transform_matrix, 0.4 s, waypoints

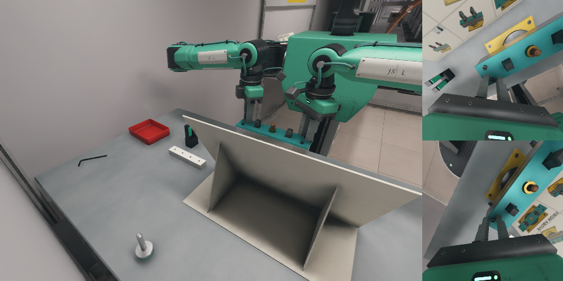R 417 -164 152, -1 0 -100, 71 70 -1, 18. L 418 32 152, 0 0 -100, -64 -76 1, 18. Base. Camera 992 121 474, -66 -51 -55, -60 80 -2
right matrix: -0.702 0.712 -0.005 0.417 0.712 0.702 -0.002 -0.164 0.002 -0.005 -1.000 0.152; gripper: 0.018
left matrix: 0.764 -0.645 -0.004 0.418 -0.645 -0.764 -0.004 0.032 0.000 0.006 -1.000 0.152; gripper: 0.018
base: 0.000 0.000 0.000

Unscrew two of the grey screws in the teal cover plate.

right matrix: 0.144 0.990 0.001 0.417 0.990 -0.144 0.000 -0.164 0.000 0.001 -1.000 0.153
left matrix: -0.053 -0.999 0.002 0.418 -0.999 0.053 0.001 0.032 -0.001 -0.002 -1.000 0.152
